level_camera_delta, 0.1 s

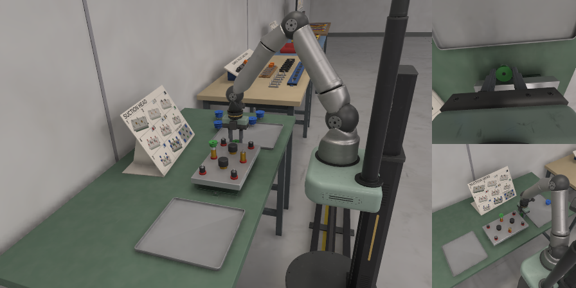R 58 648 1352, 0 100 0, 94 0 -33, 34. Base. Camera 700, -2 44 90, 100 5 0

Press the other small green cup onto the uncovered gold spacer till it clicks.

R500460499500501500490 B500500500
